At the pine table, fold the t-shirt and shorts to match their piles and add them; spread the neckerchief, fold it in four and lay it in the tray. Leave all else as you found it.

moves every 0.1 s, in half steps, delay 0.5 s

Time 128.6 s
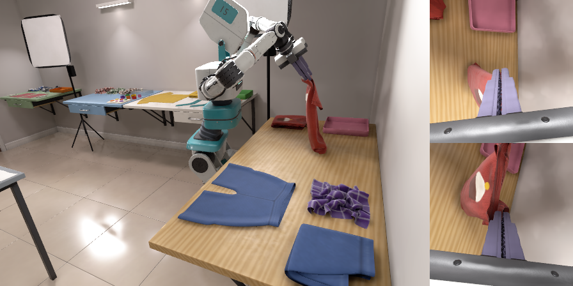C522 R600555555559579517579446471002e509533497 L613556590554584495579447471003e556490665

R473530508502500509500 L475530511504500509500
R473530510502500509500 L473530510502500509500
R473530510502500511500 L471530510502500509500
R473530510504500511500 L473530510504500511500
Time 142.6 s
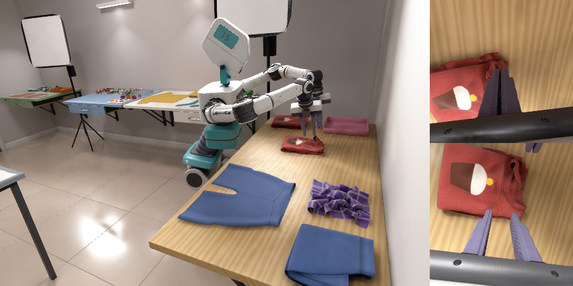C522 R603619550522594525592488464032e523569500 L627623579510598485592485464002e587556656

R451510524498500508500e490490500 L477526503500502508500
R455512525499500506500 L487530501501502504500
R461514520 L496532501
R467516517500500500504 L498532500
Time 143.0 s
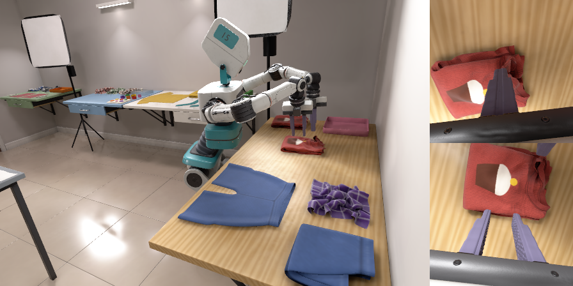C522 R590620555512597520593496463038e521567499 L618627581498599483593496464000e590558661

R476516513 L500526500
R486512509 L500518500
R493506504 L502508500
hold
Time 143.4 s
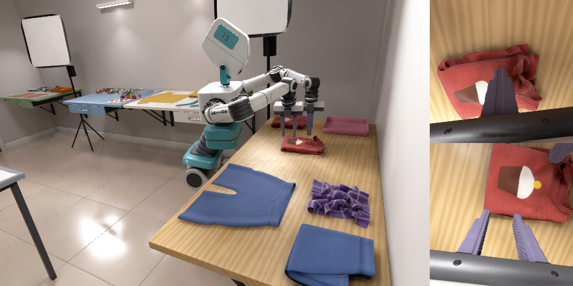C522 R580622560508598519593499463041e518566499 L614634581494598484593500463000e591561662

L500500500
hold
hold
L505502497
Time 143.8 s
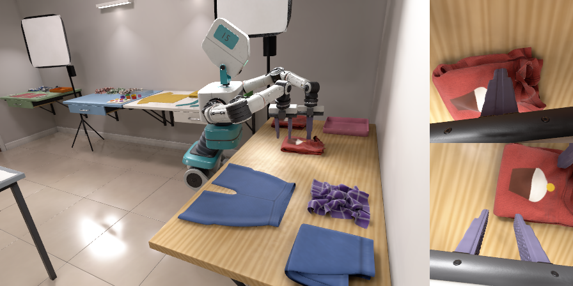C522 R576625562508598519593499463045e517567498 L614638581494598484593500463000e592563662

L512502494
L516504491
L521504490
L523506489
L523504489
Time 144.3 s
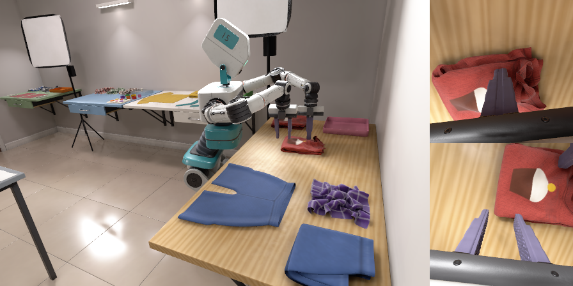C522 R576625562508598519593499463045e516567498 L615638581494598483593500463000e592563661

L523504489
L525504491499498496500
L525504491497498493500
L527504490496500491500
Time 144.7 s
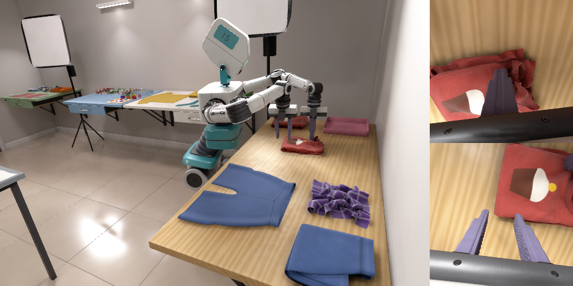C522 R576625562508598519593499463045e516567498 L619639579493598484593500463000e591566657

L527504490496500491500
L527504490496500491500
L527502490496500489500
L525502487496500489500
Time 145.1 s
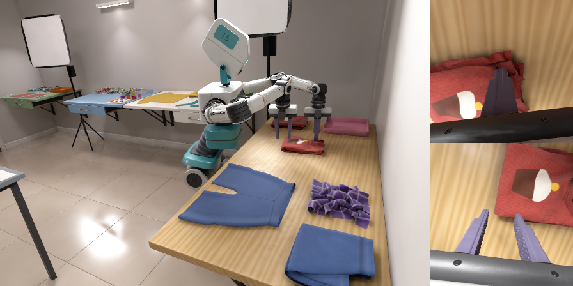C522 R576625562508598519593499463045e516567498 L624639576496598483593498464000e590569653

L527500490496500489500
L527498492494500488500
L520490494496500491500
L513480497497500493500
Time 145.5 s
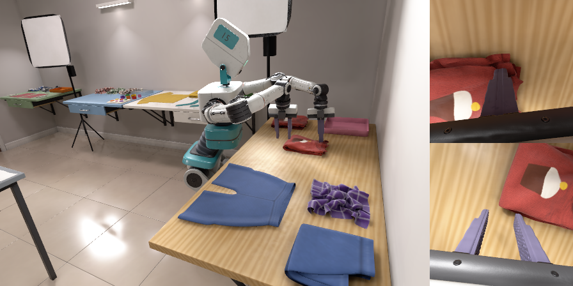C522 R576625562508598519593499463045e516567498 L630640574503598480593490464000e590570652

L507476497
L504474499
L502474500
L502474500499500498500
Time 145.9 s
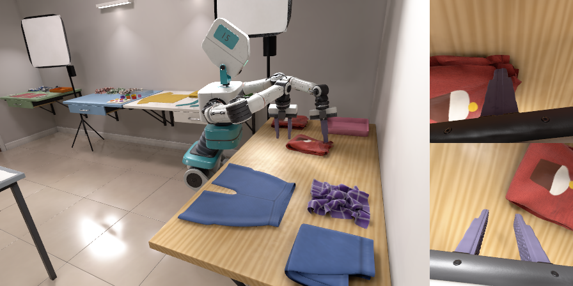C522 R576625562508598519593499463045e516567498 L636639572510597477592482464000e590569652

L500476502
L497476503500500500500
L496476507501500502500
L494478509
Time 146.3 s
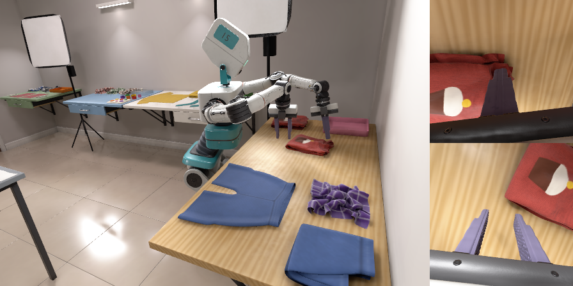C522 R576625562508598519593499463045e516567498 L637634572512596476591480464000e589568652

L490480508
L488480509501500502500
L488482509501500504500
L490486508
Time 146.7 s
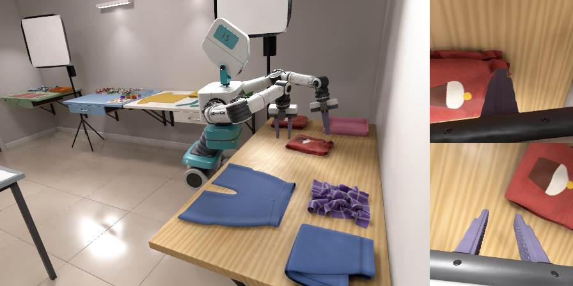C522 R576625562508598519593499463045e516567498 L636628573512596476591480464000e589564653

L492490506501500502500
L493492504
hold
hold
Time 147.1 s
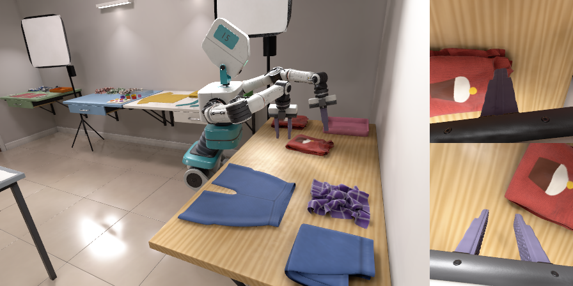C522 R576625562508598519593499463045e516567498 L634624575510597477591481464000e589561655

hold
R505504503500504500500 L488506507501504502510
R510508509500508500500 L473510518501508504515
R514510511500512500500 L461512528503512507500e507484539
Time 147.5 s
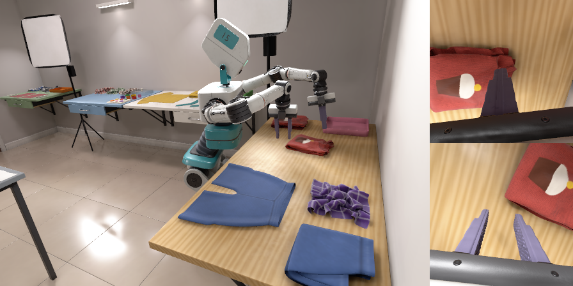C522 R576625562508598519593499463045e516567498 L633622576509597477592483464000e588560656

R515510514500516500500 L451514534504516507524
R517512514500516500500 L447516535506516510500
R519512515500516500500 L446516537506516510515
R519512517500516500500 L446516537504516509500
R517510514500516500500 L449516535504516509508
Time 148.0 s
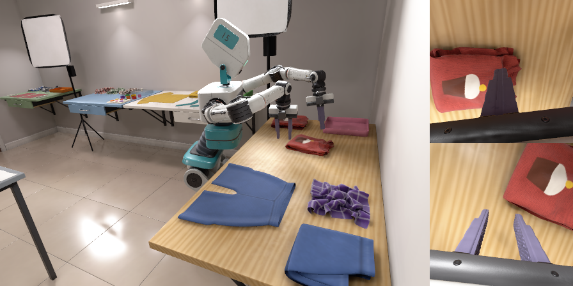C522 R578626563509598519591499460045e518567498 L629624579507597478590485460000e590558661

R516508512500516500500 L454514532506516510500
R514508511500514500500 L459512527504514507503
R510506509500508498500 L468510521503510505500
R507504506500506498500 L480506514503506505500
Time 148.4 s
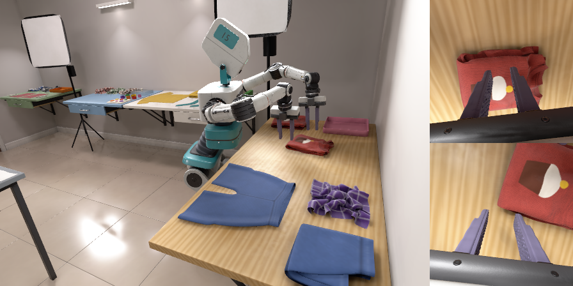C522 R581629566511598517586500448045e523566501 L617627587498598481585492449033e591556671

L488502506
hold
hold
R500500500
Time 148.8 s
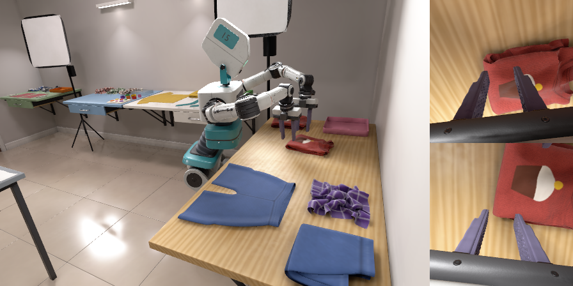C522 R585630569513598516579500439045e526566503 L607630593491598485580498439044e592556676

R502502500 L500502500
R502510500 L500510500
R502520500 L500520498
R504528501 L501528496
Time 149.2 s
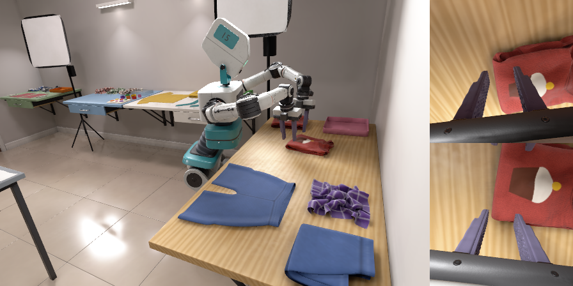C522 R585631570514598516578499438045e527566503 L605631595489598486578500438044e592557676

R504532501 L501532496
R504530501 L501532496
R504528501 L499528498
R503520503e505502503 L499520498
R502514500e501498502 L500514498
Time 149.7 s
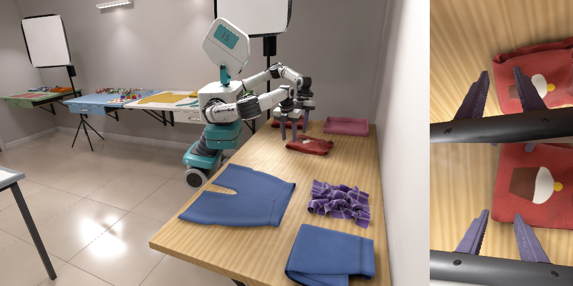C522 R586634570513598516578499438045e527568503 L605634594489598486579500438044e593558676

R500506500500500500497
R500502500500500500509
L500500500
hold
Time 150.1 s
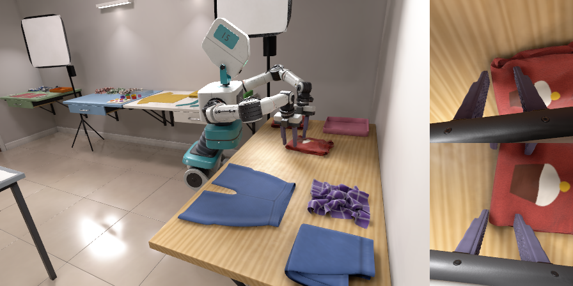C522 R587640570513598516578499438045e529569503 L605640594489598486578500438044e594561675

hold
hold
hold
hold
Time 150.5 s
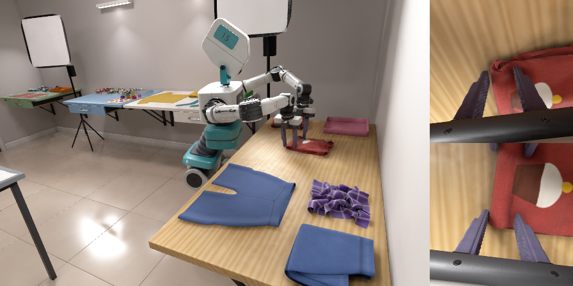C522 R587642570514598516578499438045e529569503 L605641593489598486578500438044e594562675

R502502500 L500502500
R502504500
R500506500 L500504500
R500506500
R500508500 L500504500
hold
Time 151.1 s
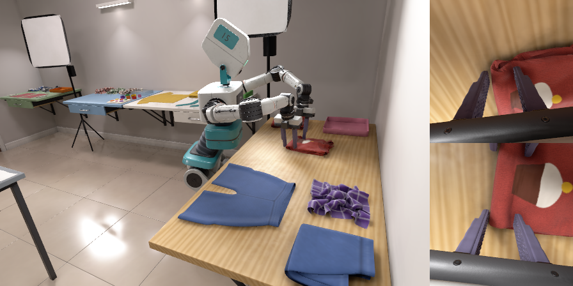C522 R587642570514598516578499438044e529569503 L605641593489598486579500438044e594562675

L498504500
R500506500
L500504498
L500504498
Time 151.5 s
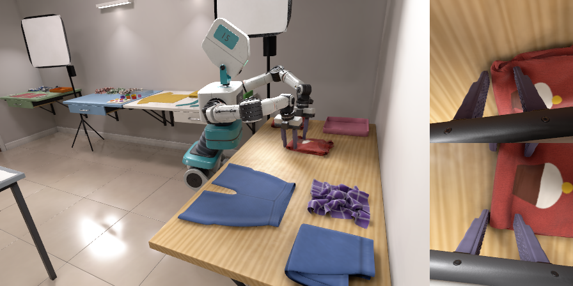C522 R587643570514598516578499438044e529570503 L605642594489598486579500438044e594562675

R500506500501500502496 L500506500500500500496
hold
hold
hold
R500506502500500502496
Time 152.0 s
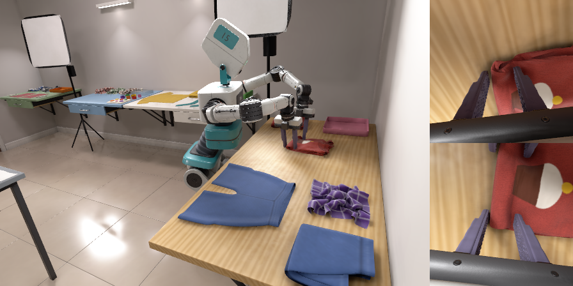C522 R587643570514598515578499438044e529570503 L605642593489598486579500438044e594562674

L498506500501500502496
R498508500
hold
R498506501501500502496 L500506500502502500496
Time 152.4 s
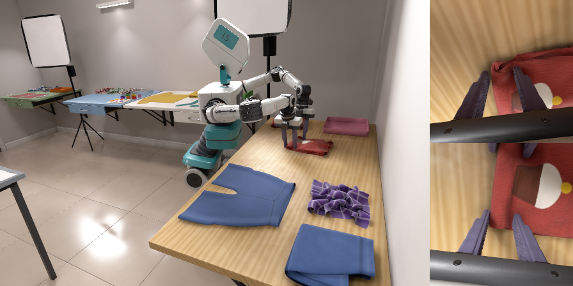C522 R587643570514598516578499438040e529570503 L605643593490598485579499438040e594562675

R498506500
hold
hold
R500508500501500502496 L500506500500500502496
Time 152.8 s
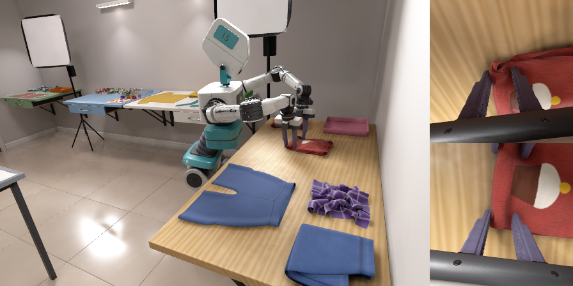C522 R588643570514598515578499437037e529570503 L605643593489598486579499438036e594562674

hold
L498508500
hold
R498506500500498500495 L500506500502500500496
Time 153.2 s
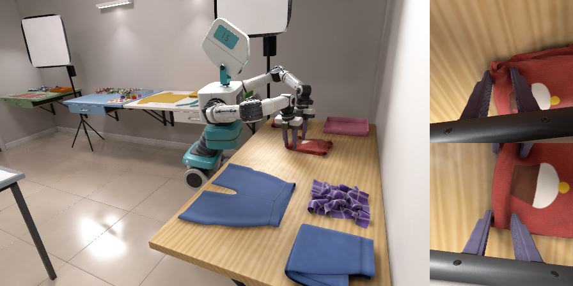C522 R588643570514598516578499437033e529570503 L605643593490598486578499438033e594562674

hold
R500508500500500502500 L500508500
hold
R498506500501500502496 L500506502501500502496
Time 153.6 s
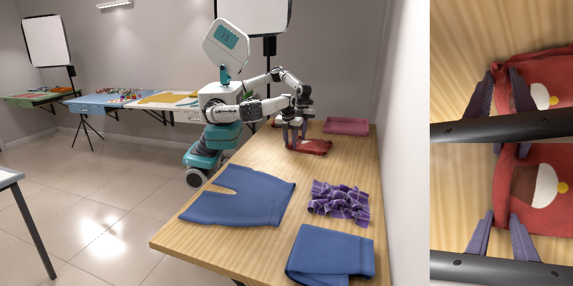C522 R588643570514598516578499437030e529570503 L605643593489598485578499438029e594562674

L500506500
R498508500
hold
R498508500500500502495 L500508502500500500496
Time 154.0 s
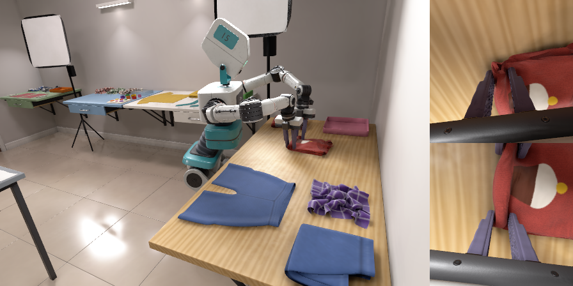C522 R588643570514598515578499438025e529570503 L606643593490598486578499438025e594562674

L500508500
R498508500 L500508502501500502500
hold
R498508500500500502496 L498508500501500502495
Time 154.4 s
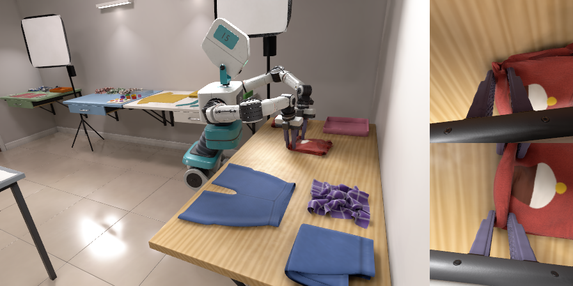C522 R588643570514598516578499438022e529570503 L606643593489598486578499438022e594562674

L500508500
R498508500
hold
R500508500501500502492 L500506502502500500492
